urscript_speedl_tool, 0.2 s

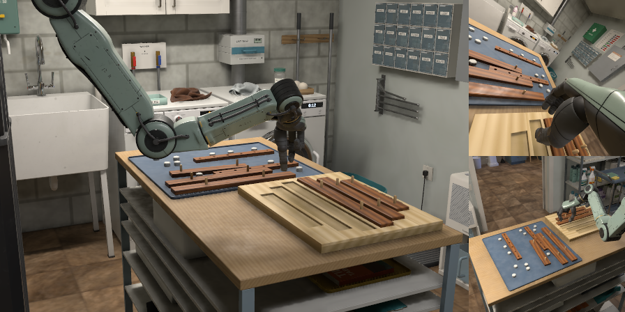R 148 466 1640, 4 99 12, 22 -13 97, 43, tips 20 25 149, 31 88 150, 8 87 150, -13 49 80. Base. Camera 568, 0 27 96, 100 0 0

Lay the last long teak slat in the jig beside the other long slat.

speedl(in_tool([0.144, 0.043, 0.010, 0.12, 0.07, -0.70]), a=5)
rq_move(160)
set_thumb([0.000, 0.000, 0.000])
set_index([0.000, 0.000, 0.000])
set_middle([0.000, 0.000, 0.000])
set_ring([0.000, 0.000, 0.000])
set_base([0.000, 0.000, 0.00])
